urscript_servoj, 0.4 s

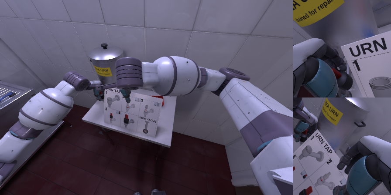R joints 86 29 -75 133 42 -104 85, 521 48 334, 5 2 -100, 99 10 6, 41, tips 21 27 153, 33 89 155, 9 88 154. L joints 47 47 -35 110 37 -79 37, 695 271 185, -2 0 -100, -100 4 2, 49, tips 21 -23 153, 34 -92 155, 9 -92 155. Torso joints 543. Base. Camera 139 -10 721, 67 -8 -73, -12 -99 0
servoj([1.4969, 0.5135, -1.3055, 2.3229, 0.7349, -1.8112, 1.4765]) # right
rq_move(167) # right
set_thumb([0.021, 0.027, 0.153]) # right
set_index([0.033, 0.089, 0.155]) # right
set_middle([0.009, 0.088, 0.154]) # right
servoj([0.8140, 0.8250, -0.6030, 1.9285, 0.6534, -1.3751, 0.6463]) # left
rq_move(151) # left
set_thumb([0.021, -0.023, 0.153]) # left
set_index([0.034, -0.092, 0.155]) # left
set_middle([0.009, -0.092, 0.155]) # left
set_torso([0.543])
set_base([0.000, 0.000, 0.0000])

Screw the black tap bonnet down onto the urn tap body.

servoj([1.4978, 0.5112, -1.3060, 2.3235, 0.7344, -1.8137, 1.4780]) # right
set_middle([0.009, 0.088, 0.155]) # right
servoj([0.8201, 0.7157, -0.6122, 1.9495, 0.3727, -1.6678, 1.0446]) # left
rq_move(153) # left
set_thumb([0.021, -0.024, 0.153]) # left
set_base([0.000, 0.000, 0.0001])
